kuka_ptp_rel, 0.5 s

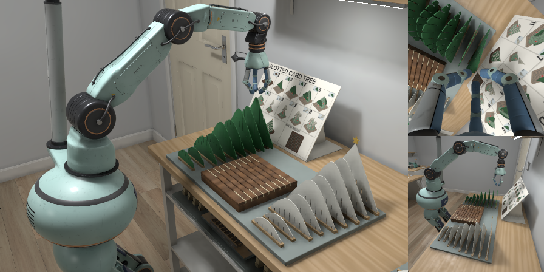R joints -5 41 54 -1 78 4, 620 49 238, -1 0 -100, 100 0 -1, 19, tips 0 -18 147, 15 8 146, -15 8 146. Torso joints 268. Base. Camera -307 -1213 797, 43 79 -43, 86 -50 -5

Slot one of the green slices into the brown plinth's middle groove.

PTP_REL {A1 0.10, A2 0.08, A3 3.02, A4 0.28, A5 -3.75, A6 -0.08}
GRIP(14.3)
SET_thumb({thumb_x 0.0, thumb_y 4.8, thumb_z 0.1})
SET_index({index_x -4.2, index_y -2.2, index_z -0.1})
SET_middle({middle_x 4.2, middle_y -2.2, middle_z -0.1})
